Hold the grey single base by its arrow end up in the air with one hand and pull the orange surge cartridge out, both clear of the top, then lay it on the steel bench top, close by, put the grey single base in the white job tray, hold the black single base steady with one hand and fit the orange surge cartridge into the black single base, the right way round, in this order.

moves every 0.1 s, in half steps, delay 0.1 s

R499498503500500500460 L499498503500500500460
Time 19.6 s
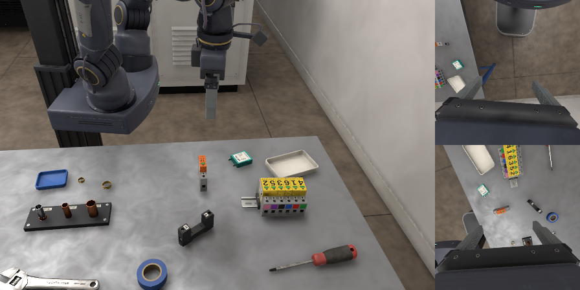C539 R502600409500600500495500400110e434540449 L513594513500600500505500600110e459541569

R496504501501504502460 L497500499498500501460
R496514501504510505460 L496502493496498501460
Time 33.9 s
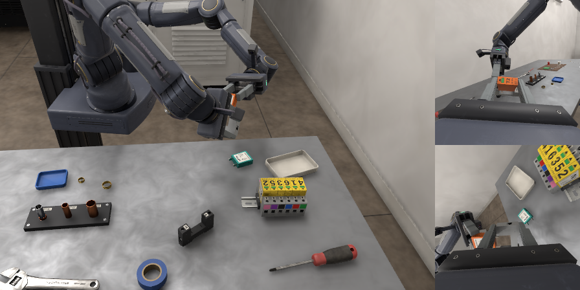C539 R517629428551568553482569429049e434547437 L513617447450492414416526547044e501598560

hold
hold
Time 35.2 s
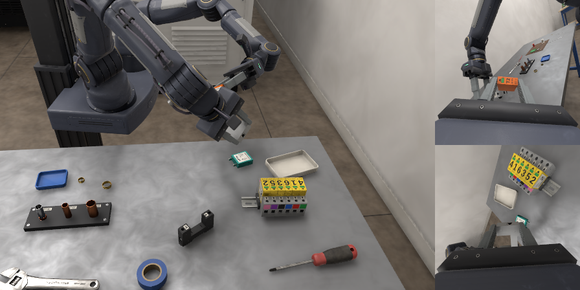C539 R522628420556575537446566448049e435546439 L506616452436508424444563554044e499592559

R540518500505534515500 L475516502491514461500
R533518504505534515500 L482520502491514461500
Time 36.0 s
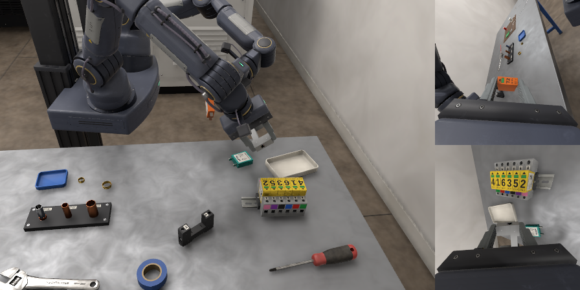C539 R536637420551585515415552490049e448547444 L499627451433537435500587550044e495588553

R514516510504534513500 L497530497492514463500
R512516511505534515500 L497530497492514463500
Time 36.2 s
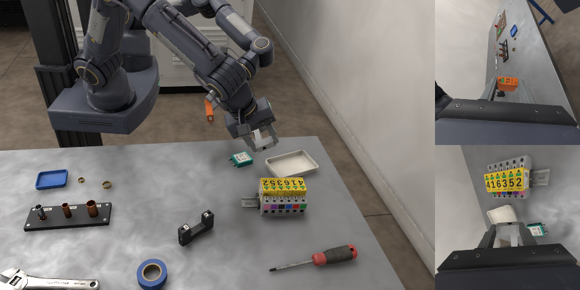C539 R538638420549587512413549498049e449547445 L499629451435542437510587548044e495588552

R512516511505534515500 L499530496492514463500
R510514511507534515500 L496530495494514462500
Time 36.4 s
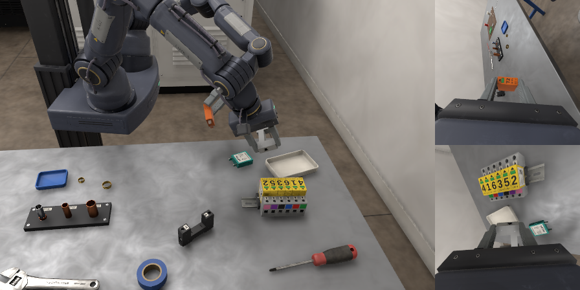C539 R539640421545589508411544510049e453548448 L499632450438549439524586544044e494587551

R510514511507534515500 L498530494494514462500
R510516511504534513500 L498530494492514463500
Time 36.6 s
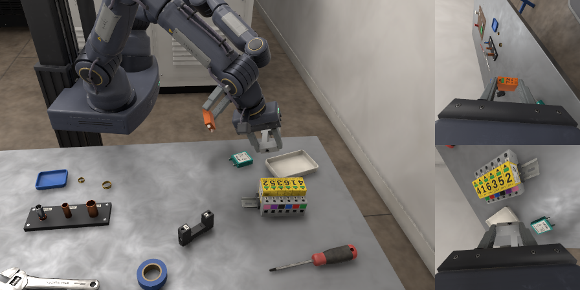C539 R541642422541591505411539522049e456548451 L499636449442555440538583540044e493586550

R511516513505534515500 L500530494492514463500
R511516513505534515500 L501530496491514461500
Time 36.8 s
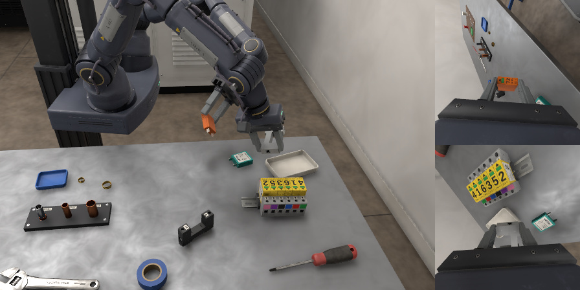C539 R542644423537593502412534533049e460549454 L499639448446561442551579535044e492585549

R508516512505534515500 L501530496491514461500
R508516512505534515500 L500530494491514461500
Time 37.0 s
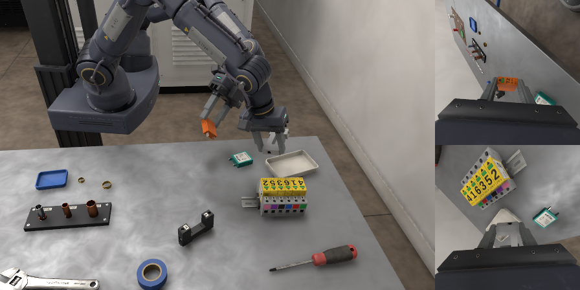C539 R543646424532595500415528544049e464551457 L499642448452566442562572530044e491583548

R512514511504534513500 L500528494492514463500
R515516512505534515500 L498528494492516463500
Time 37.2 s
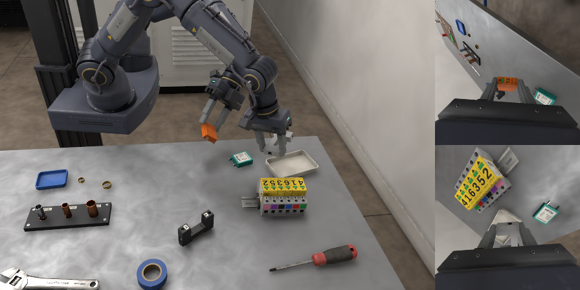C539 R544648425526596498420523555049e468553460 L500646447458570442573564525044e491582548

R515516512505534515500 L499526496492514463500
R515516512504534513500 L498526494492514463500
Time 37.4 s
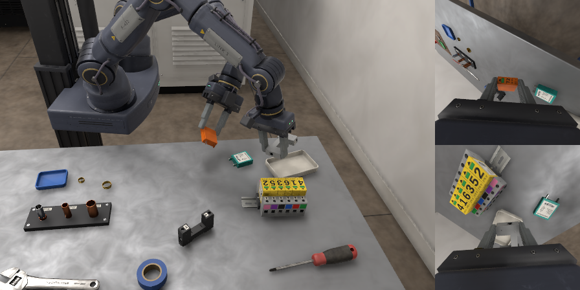C539 R546650426519598497428516567049e475558463 L500650446466574442584552517044e489580548

R517516513504534513500 L498526494491514461500
R519516513507534515500 L498524494492514463500
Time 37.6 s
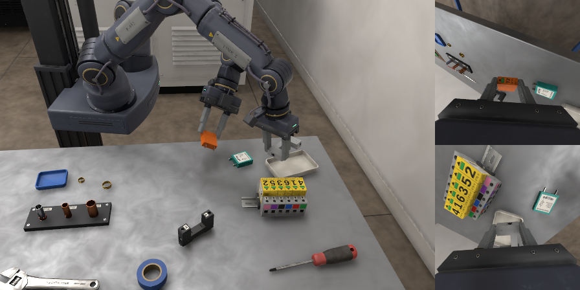C539 R548652427514599496436512576049e479561465 L500653445473576441591540511044e488578548

R520516508507534515500 L496522495492514463500
R520516508504534513500 L494522496491514461500
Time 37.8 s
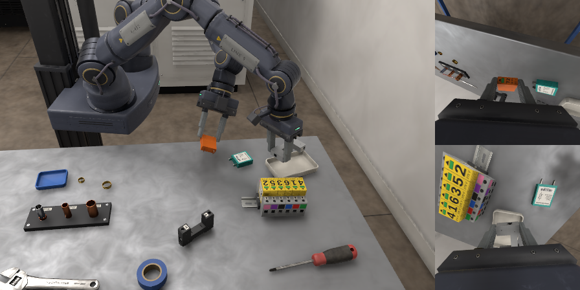C539 R550653428509600497442508581049e481564466 L500655445479577440595531507044e488578548

R518512509504526511500 L494522496492514463500
R511506507503518508500 L494524496491512467500
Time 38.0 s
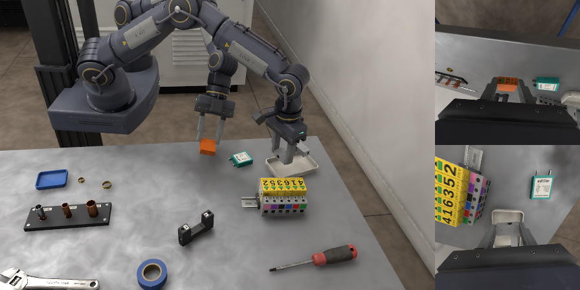C539 R552655429504600498453503588049e485569466 L499657444486578439598518501044e487576547

R503502503501510504500 L495532497495508478500
L496536501498504488500
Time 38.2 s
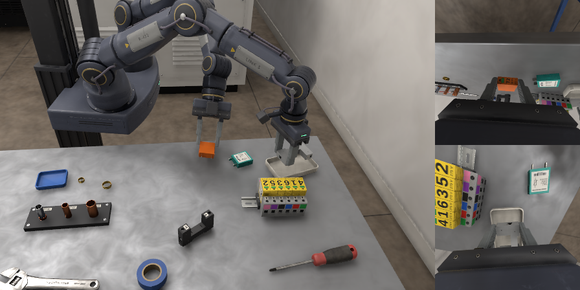C539 R554656429500600499460501592049e488574466 L499661443494577436600504495044e486576546

R499498503 L499530503
L498518501499500498520
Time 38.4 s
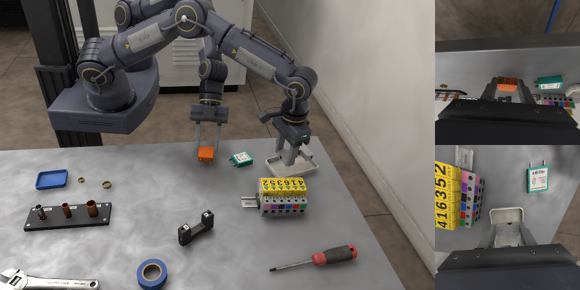C539 R554656429500600499461500592049e488574466 L499665443496577436600501494044e486578545

hold
hold
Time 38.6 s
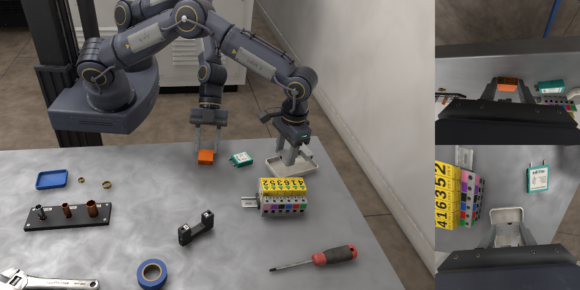C539 R554656429500600499461500592049e488574466 L499666443496577436600500494044e486578545

hold
hold
